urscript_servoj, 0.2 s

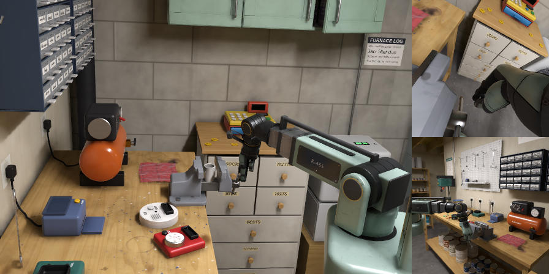R joints 39 92 45 30 -13 -75 46, 451 -346 50, 2 28 -96, 14 -95 -27, 0, tips 15 42 124, 24 50 126, 6 50 125, -10 43 57. Torso joints 625. Camera 228 1160 738, 23 -92 -33, -97 -26 5
servoj([0.6825, 1.6121, 0.045, 0.030, -0.2186, -1.3106, 0.7981])
rq_move(255)
set_thumb([0.015, 0.042, 0.124])
set_index([0.024, 0.050, 0.126])
set_middle([0.006, 0.050, 0.125])
set_ring([-0.010, 0.043, 0.057])
set_torso([0.625])

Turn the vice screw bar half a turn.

servoj([0.5712, 1.6583, 0.030, 0.015, -0.4522, -1.4139, 1.0006])
set_thumb([0.015, 0.044, 0.123])
set_index([0.024, 0.049, 0.125])
set_ring([-0.010, 0.042, 0.060])
